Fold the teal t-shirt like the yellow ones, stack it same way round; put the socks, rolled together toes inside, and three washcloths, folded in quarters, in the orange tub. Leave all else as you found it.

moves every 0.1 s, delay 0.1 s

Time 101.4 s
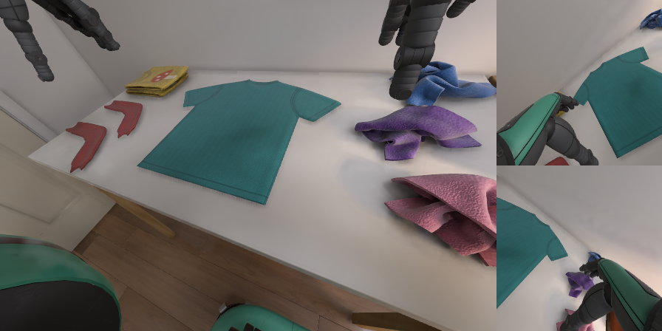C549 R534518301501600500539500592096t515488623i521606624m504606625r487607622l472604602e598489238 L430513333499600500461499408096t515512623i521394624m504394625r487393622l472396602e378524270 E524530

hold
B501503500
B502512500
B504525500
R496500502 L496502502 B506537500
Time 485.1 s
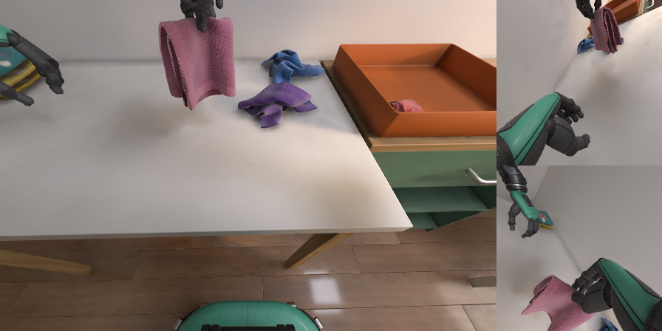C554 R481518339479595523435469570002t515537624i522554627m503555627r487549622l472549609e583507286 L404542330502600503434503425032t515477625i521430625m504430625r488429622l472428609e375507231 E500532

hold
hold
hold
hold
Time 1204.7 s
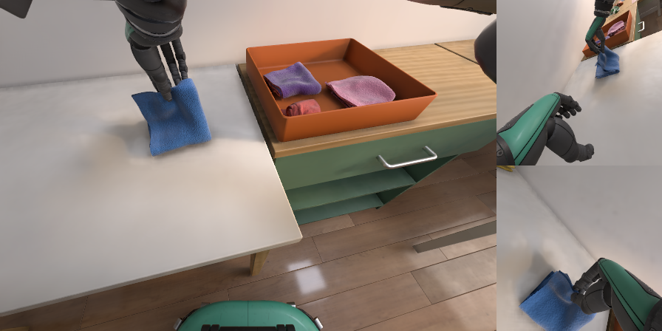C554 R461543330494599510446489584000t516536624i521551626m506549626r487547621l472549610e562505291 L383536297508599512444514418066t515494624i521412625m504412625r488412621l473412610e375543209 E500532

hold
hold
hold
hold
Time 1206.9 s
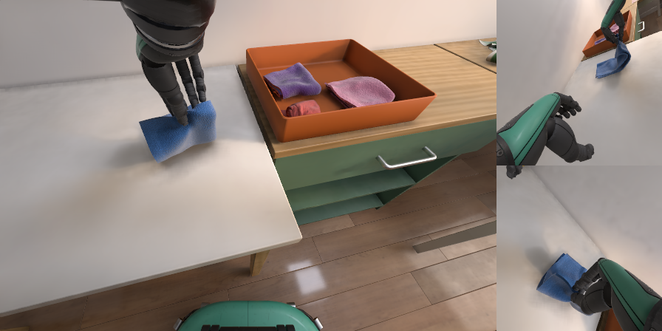C553 R473543312499600502446498584000t516536625i521551626m506549626r487547621l472549610e572502288 L383537297508599512444514418066t515494624i521412625m504412625r488412621l473412610e375543209 E500532

R507506489498500498500
R506507490498500498500
R506507491497500498500
R505508492
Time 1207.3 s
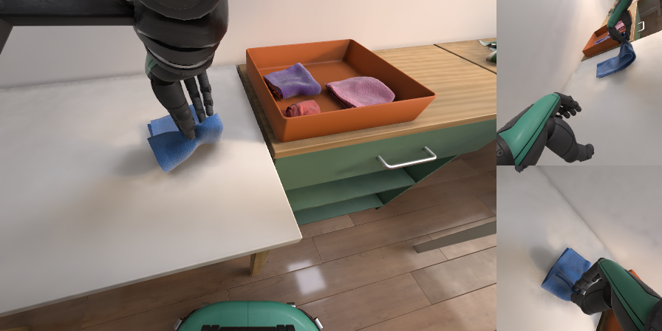C553 R476546307502600498447502584000t516536625i521551626m506549626r487547621l472549610e574503288 L383537297508599512444514418066t515494624i521412625m504412625r488412621l473412610e375544209 E500532

R505508493498500499500
R504507494498500499500
R503506494
R502503496499500499500
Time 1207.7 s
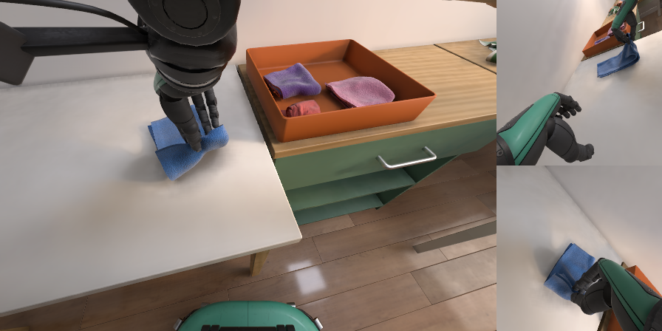C553 R478549304503600495447506584000t516536625i521551626m506549626r487547621l472549610e575504288 L383537297508599512444514418066t515494624i521412625m504412625r488412621l473412610e375544209 E500532

hold
hold
hold
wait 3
R499498502501500501500
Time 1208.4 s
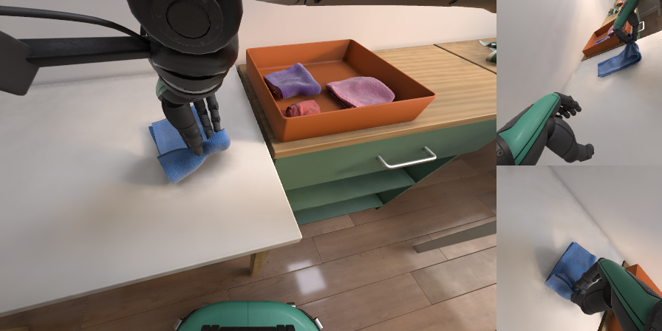C553 R478550303504600494447507584000t516536625i521551626m506548626r487547621l472549610e576504288 L383537297508599512444514418066t515494624i521412625m504412625r488412621l473412610e375544209 E500532

R497496505
R497494506502500501500
R496494506502500502500
R495494507502500502500
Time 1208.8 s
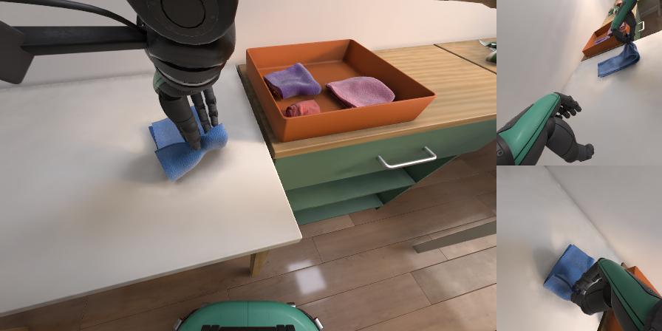C553 R477548305503600496446505584000t516536625i521551626m506549626r487547621l472549610e575504288 L383537297508599512444514418066t515494624i521412625m504412625r488412621l473412610e375544209 E500532

R495494509502500502500
R495494510503500502500
R494495510503500502500
R493495510503500501500
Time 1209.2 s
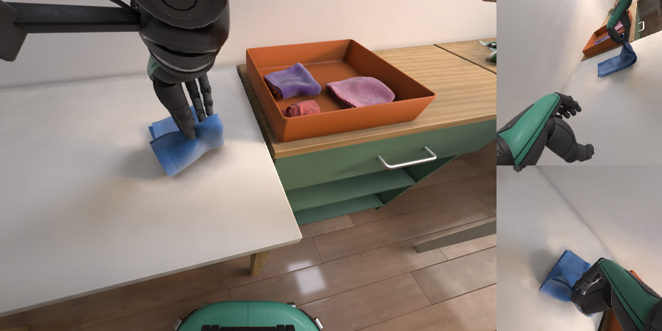C553 R475546309500600500446500584000t516536625i521551626m506549626r487547621l472549610e574504289 L383537297508599512444514418066t515494624i521412625m504412625r488412621l473412610e375544209 E500532

R493495511503500501500
R493496511502500502500e496497500
R493496512502500502500
R492496512503500502500
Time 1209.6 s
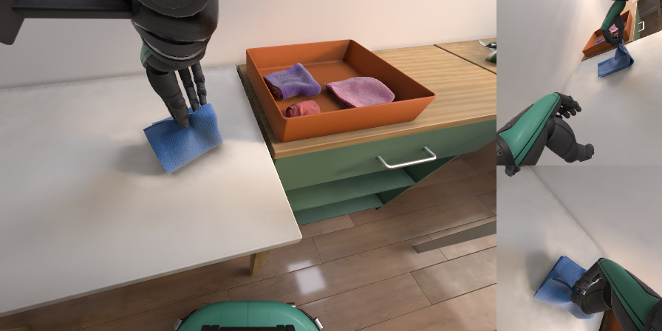C553 R472544315498600503446496584000t516536624i521551626m506549626r487547621l472549610e572503289 L383537297508599512444514418066t515494624i521412625m504412625r488412621l473412610e375544209 E500532

R491498513503500502500
R492500513503500502500
R493502513503500502500
R492503513503500502500
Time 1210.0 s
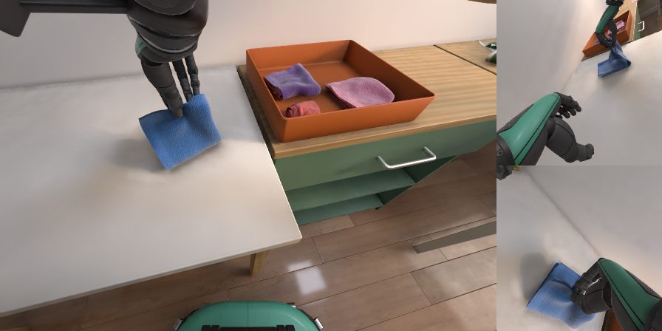C553 R468544320495600507446491584000t516536624i521551626m506549626r487547621l472549610e569504290 L383537297508599512444514418066t515494624i521412625m504412625r488412621l473412610e375544209 E500532

R492503512
R492504512503500501500
R493505511503500502500
R494506510502500502500
